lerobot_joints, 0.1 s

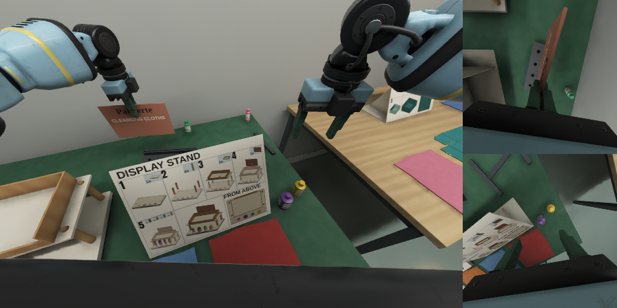R joints 124 42 -84 105 -76 102 -115, 456 -193 1129, 0 0 -100, 0 -100 0, 76. L joints 123 35 -104 52 102 -92 115, 633 356 1066, 0 0 -100, 99 14 0, 3. Torso joints 459. Base. Camera 160 1 1374, 67 1 -74, 2 -100 0
{"right_j1.pos": 124.1, "right_j2.pos": 41.7, "right_j3.pos": -83.9, "right_j4.pos": 104.9, "right_j5.pos": -75.7, "right_j6.pos": 102.2, "right_j7.pos": -114.9, "right_grip.pos": 69, "left_j1.pos": 123.4, "left_j2.pos": 34.5, "left_j3.pos": -103.8, "left_j4.pos": 52.4, "left_j5.pos": 102.4, "left_j6.pos": -91.8, "left_j7.pos": 114.9, "left_grip.pos": 3, "t1.pos": 458.9, "forward.pos": 0.0, "left.pos": 0.0, "turn_left.pos": 0.0}

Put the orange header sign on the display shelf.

{"right_j1.pos": 124.1, "right_j2.pos": 41.7, "right_j3.pos": -83.9, "right_j4.pos": 104.9, "right_j5.pos": -75.7, "right_j6.pos": 102.2, "right_j7.pos": -114.9, "right_grip.pos": 69, "left_j1.pos": 124.8, "left_j2.pos": 40.7, "left_j3.pos": -103.4, "left_j4.pos": 58.4, "left_j5.pos": 101.4, "left_j6.pos": -92.7, "left_j7.pos": 116.0, "left_grip.pos": 0, "t1.pos": 459.0, "forward.pos": 0.0, "left.pos": 0.1, "turn_left.pos": 0.0}
